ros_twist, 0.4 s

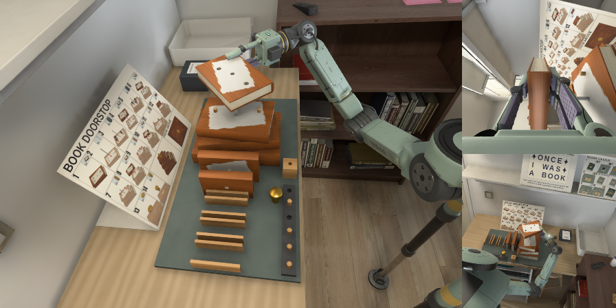R 801 -95 1128, 53 85 0, 0 0 -100, 32. Base. Camera 424 522 1570, 37 -53 -76, -88 -47 -10

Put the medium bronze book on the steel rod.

twist: {linear: {x: 0.005, y: 0.003, z: -0.056}, angular: {x: 0.03, y: 0.01, z: 0.00}}
gripper: {position: 0.000}
cmd_vel: {linear: {x: 0.000, y: 0.000}, angular: {z: 0.000}}
